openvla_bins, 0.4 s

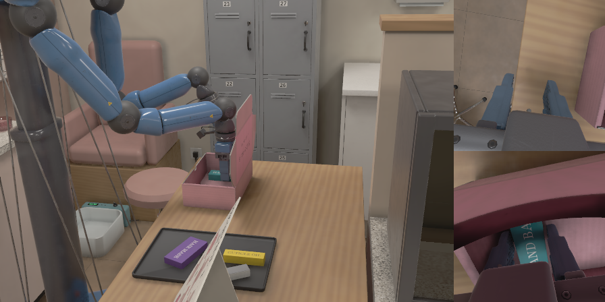R 0 75 1688, 3 92 38, -25 37 -89, 43. L -4 -59 1808, 43 87 25, -24 37 -90, 40. Base. Camera 730, -3 -93 -38

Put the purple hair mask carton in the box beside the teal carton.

127 111 122 128 128 128 118 128 128 128 128 128 128 108 128 128 128
